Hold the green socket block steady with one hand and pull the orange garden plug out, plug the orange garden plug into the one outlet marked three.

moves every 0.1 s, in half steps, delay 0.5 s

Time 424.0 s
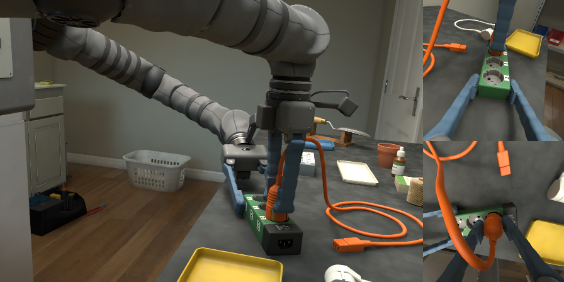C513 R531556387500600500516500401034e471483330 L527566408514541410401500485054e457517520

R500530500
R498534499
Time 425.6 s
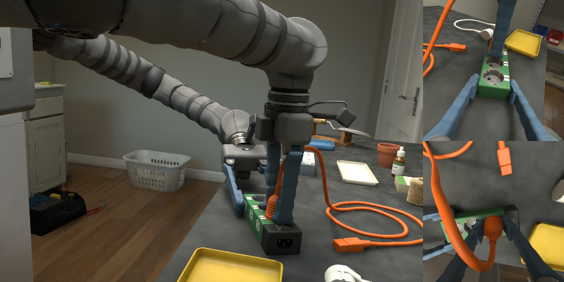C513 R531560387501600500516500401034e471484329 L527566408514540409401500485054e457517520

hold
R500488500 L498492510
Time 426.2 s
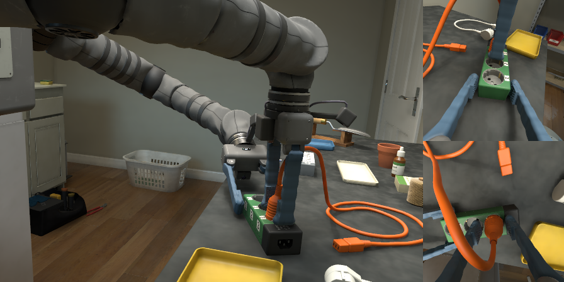C513 R531560388500600501516501401065e471484329 L527566408513541410401500485085e457517520

R497394501e491402514 L491426566
R498406499e482380525 L492430560
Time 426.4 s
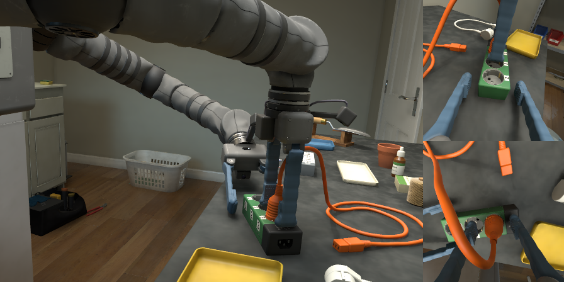C513 R531559388500600501516501401064e471484329 L527565409514541410401500485086e457516520

R501430498e482396525 L491428558
R502460496500502500500 L492438549
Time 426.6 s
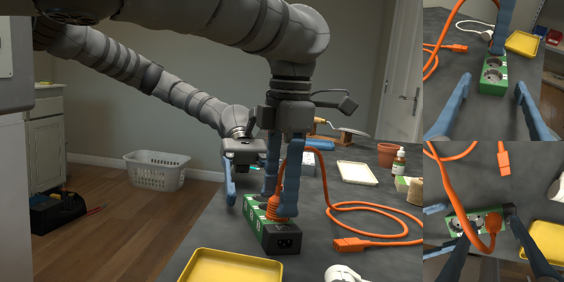C513 R531553387500600501516501401064e471482329 L526562413514541410401500485086e455515522

L496458531
hold
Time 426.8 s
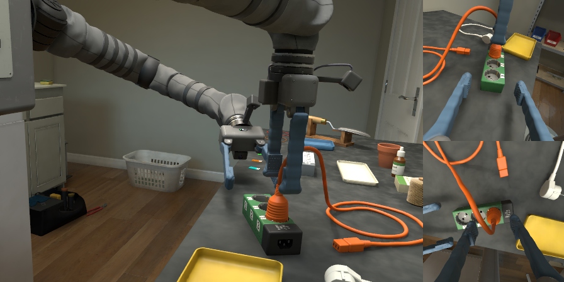C513 R531544388501600501516501401064e471476329 L525556419514541410401500485086e452510526

R500500500
hold
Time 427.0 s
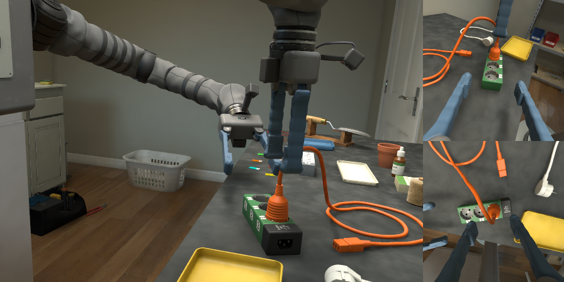C513 R531535388501600501516501401064e469461331 L524548426514541410401500485086e448504531

L500500500
hold
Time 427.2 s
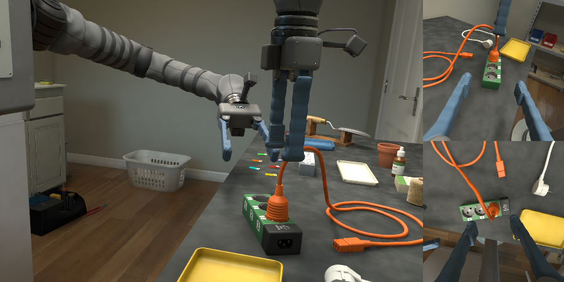C513 R531533387501600501516501401064e468459332 L524545429514541410401500485086e447502532

R486492498
R465482495
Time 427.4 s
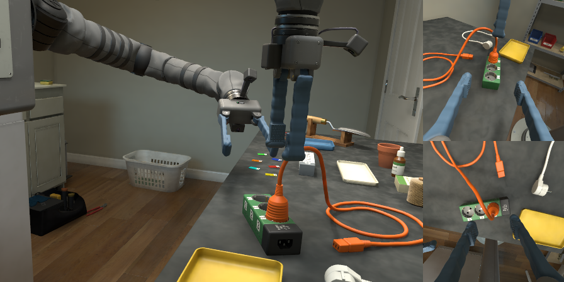C513 R531533387500600501515501401064e468459332 L524543430514541410401500485086e446501533

R443468489
R430460485
R430460485
